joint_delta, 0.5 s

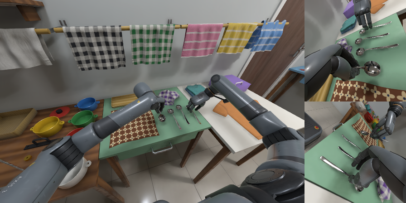R joints 16 68 -4 85 105 -86 -85, 528 -444 825, 18 0 -98, 6 100 1, 26, tips 17 26 123, 25 68 125, 6 68 124, -13 40 67. L joints 63 11 -57 85 50 -66 16, 557 -200 856, 1 0 -100, -50 87 0, 0, tips 17 -42 122, 24 -53 124, 6 -51 124, -14 -43 56. Torso joints 556. Base. Head -17 40. Camera 132 -26 1321, 73 -23 -64, -30 -95 0

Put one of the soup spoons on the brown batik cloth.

R500501501501500499501500t500500500i500500500m500500500r500500500 L472526496542390456674500t500497499i500503499m500501500r500500501 B500500500
